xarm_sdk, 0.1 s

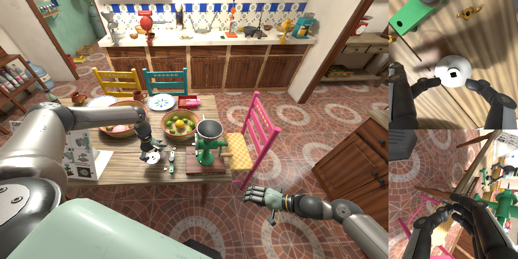R 434 -111 88, 10 77 -64, 10 63 77, 0, tips 0 -8 144, 23 2 146, 0 6 147, -23 2 146. L 493 435 34, 0 1 -100, -97 23 1, 42, tips 0 31 129, 23 -97 134, 0 -29 130, -23 -103 129. Base. Camera 129 29 782, 63 24 -73, 36 -93 0
right.set_servo_cartesian([433.5, -111.5, 87.8, 129.4, -0.7, 172.1])
right.set_gripper_position(0)
right.move_thumb(0.0, -8.3, 144.4)
right.move_index(23.0, 2.4, 146.4)
right.move_middle(0.0, 6.1, 147.4)
right.move_ring(-23.0, 2.2, 146.2)
left.set_servo_cartesian([493.2, 435.0, 34.2, 179.7, 0.2, -103.1])
left.set_gripper_position(284)
left.move_thumb(0.0, 30.8, 128.9)
left.move_index(23.0, -97.4, 133.7)
left.move_middle(0.0, -29.1, 130.3)
left.move_ring(-23.0, -103.3, 128.6)
base.move(0.0, 0.0, 0.0)

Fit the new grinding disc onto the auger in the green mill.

right.set_servo_cartesian([433.6, -111.4, 87.8, 129.5, -0.7, 172.1])
right.move_thumb(0.0, -6.5, 143.8)
right.move_index(23.0, 2.4, 146.5)
right.move_middle(0.0, 2.5, 146.1)
right.move_ring(-23.0, 2.0, 146.2)
left.set_servo_cartesian([494.6, 434.4, 15.1, 179.6, 0.2, -100.1])
left.set_gripper_position(288)
left.move_thumb(0.0, 31.5, 128.4)
left.move_index(23.0, -102.1, 129.1)
left.move_middle(0.0, -29.8, 130.4)
left.move_ring(-23.0, -103.2, 128.8)
